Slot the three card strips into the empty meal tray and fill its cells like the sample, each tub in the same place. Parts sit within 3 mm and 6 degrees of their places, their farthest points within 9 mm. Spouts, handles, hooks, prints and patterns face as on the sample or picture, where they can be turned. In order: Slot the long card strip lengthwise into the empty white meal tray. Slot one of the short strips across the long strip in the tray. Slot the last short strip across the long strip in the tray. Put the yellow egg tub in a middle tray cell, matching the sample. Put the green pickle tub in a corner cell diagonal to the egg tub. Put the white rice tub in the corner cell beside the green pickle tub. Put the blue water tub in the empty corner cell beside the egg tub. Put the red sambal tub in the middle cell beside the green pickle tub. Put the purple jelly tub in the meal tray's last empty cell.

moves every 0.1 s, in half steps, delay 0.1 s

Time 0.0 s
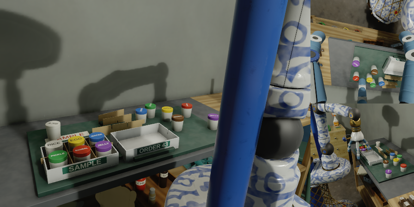C520 R596538434500600500402500479142t500418647i571541647m429541647e563467361

hold
B501500505
B505501518
B509502536
B513503550
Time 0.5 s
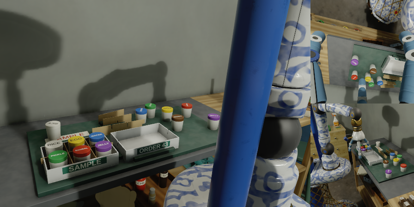C520 R593538436500600500403500476142t500418647i571541647m429541647e562467362

B515504559
B515504562
B515504560
B513503552
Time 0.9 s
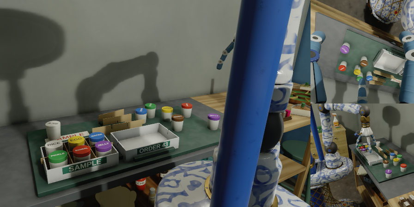C520 R571538446500600500409500458142t500418647i571541647m429541647e555467367

B510502539
B505501522
hold
hold
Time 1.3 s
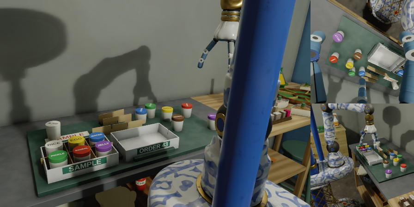C520 R559538450500600500414500449142t500418647i571541647m429541647e550467370

hold
hold
R488496497500502500500t500502500i498499500m502499500
R473492493500504500500t500508500i493496500m507496500
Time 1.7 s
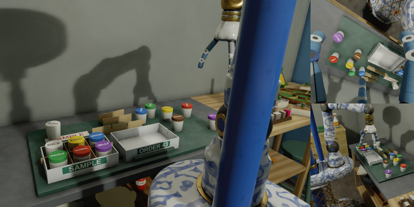C520 R559538450500600500413500450142t500418647i571541647m429541647e550467370

R444490486500508500500t500512500i490494500m510494500
R418490480500512500500t500511500i491495500m509495500
R403494476500512500500t500509500i491495500m509495500
R395498475500514502500t500506500i491495500m509495500
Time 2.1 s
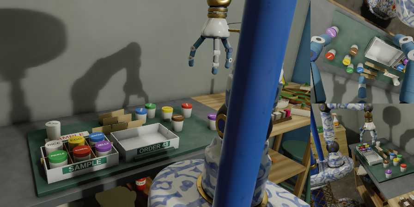C520 R545536446501600500410501456123t500431647i560535647m440535647e551467366

R393500476500516502500t500505500i491495500m509495500
R393500476500516502500t500505500i497498500m503498500
R391502474500514502500t500506500i497498500m503498500
R393504474500514502500t500499500i495497500m505497500
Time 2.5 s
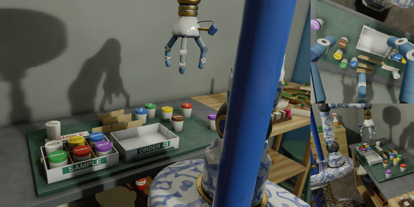C520 R522536441501600500406501467106t500438647i552530647m448530647e550467365

R395504476500514502500t500509501i482489499m518489499
R398506477500514502500t500501500i499500500m501500500
R411508478499514504500t500507500i495497500m505497500
R428506483499510504500t500499499i509505500m491505500
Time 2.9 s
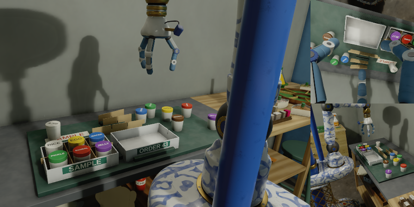C520 R499538435501600500403501478089t500443648i543525647m457525647e545467369

R453502491500506502500
R475502494
R490502498500502502500
R498500500
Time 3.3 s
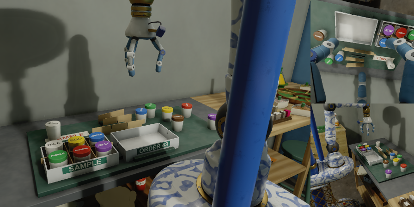C520 R490538433500600500402500482099t500442647i550529647m450529647e542467372

hold
hold
R496510507500506500500t500507500i496498500m504498500
R490526516500516500500t500513500i491495500m509495500
R482552531500534500500t500513500i490495500m510495500
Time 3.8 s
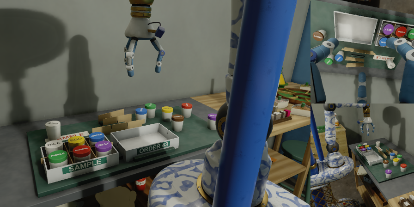C520 R489539434500600500401500484099t500443647i550529647m450529647e542467373

R473576545500550500500t500507500i490494500m510494500
R466590554500560500500t500508500i490494500m510494500
R465598559500564500500t500511500i490494500m510494500
R465600559502566500500t500512500i489494500m511494500
